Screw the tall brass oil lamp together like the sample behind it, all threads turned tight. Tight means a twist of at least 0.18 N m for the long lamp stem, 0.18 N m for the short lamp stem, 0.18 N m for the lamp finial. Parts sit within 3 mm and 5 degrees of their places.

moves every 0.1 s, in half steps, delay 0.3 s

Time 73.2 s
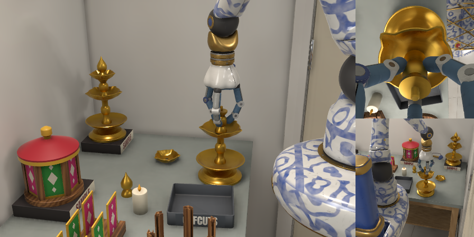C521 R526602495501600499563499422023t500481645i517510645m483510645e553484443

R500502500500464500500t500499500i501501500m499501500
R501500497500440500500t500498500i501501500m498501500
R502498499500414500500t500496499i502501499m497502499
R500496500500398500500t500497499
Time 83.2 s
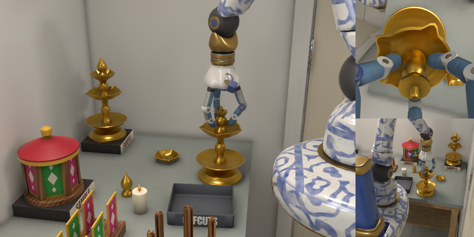C521 R526602495500600500403500526038t500473647i523513647m477514647e566480456

R500500500500388500500
R500500500502388499500
R500500500502388499500
R500500500500388500500
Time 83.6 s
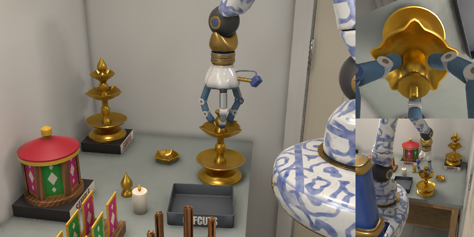C521 R526602495500600500418500443038t500473647i523513647m477514647e568480459

R500500500500388500500
R500500500502388499500
R500500500500388500500
R500500500499396498500
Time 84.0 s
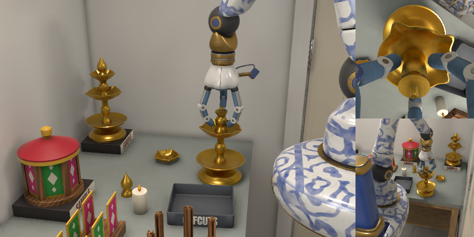C521 R525602495500600500490500400038t500473647i523513647m477514647e570480461

R500498500500436500500
R500498500500478500500
R502500499
hold
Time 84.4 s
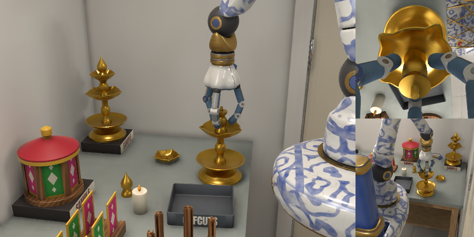C521 R525602495500600500559500420038t500473647i523513647m477514647e571480463

Rt500503500i497499500m503498500
Rt500505500i495498500m504497500
R501500502500502500500t500505500m505497500
Rt500505500i496497500m505497500
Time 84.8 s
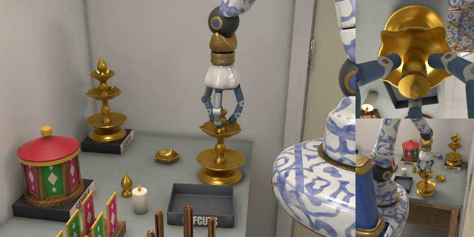C521 R526602495500600500567500426038t500473647i523513647m477514647e572480463

R500500500500504500500t500505500i496497500m505497500
R500500500500508500500t500500499i496497500m501500500
R500500500500516500500t500506498i494497497m507496497
R500500500500536500500t500515493i482490490m519488489
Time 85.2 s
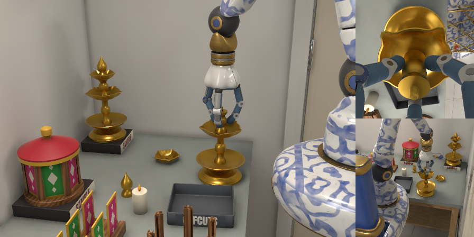C521 R526602495500600500566500425027t500479647i518511647m481511647e572480463

R500500500500560500500t500520491i477488486m523485485
R500500500500586500500
R500500500500604500500t500519490i476488485m523485485
R500500500500612500500t500521488i474486482m526483482
